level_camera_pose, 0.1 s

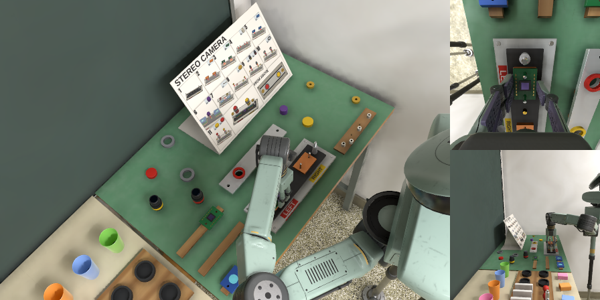R 22 1135 561, 0 100 0, -76 0 65, 43. Base. Camera 2007, -10 84 54, 99 11 0
R505784390500600500424500565043 B500500500

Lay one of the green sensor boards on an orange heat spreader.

R505785390500600500424500565035
